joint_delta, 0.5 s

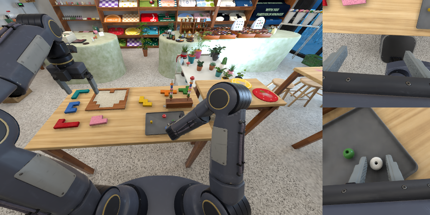R joints -21 46 1 122 -111 52 -36, 488 -134 20, 64 -30 -71, -42 -91 0, 36. L joints -7 12 -8 61 -19 105 -7, 433 342 377, 0 0 -100, 0 -100 0, 110. Torso joints 456. Camera 53 0 670, 69 -1 -73, -1 -100 0

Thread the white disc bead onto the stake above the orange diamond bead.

R499501500502495504507481
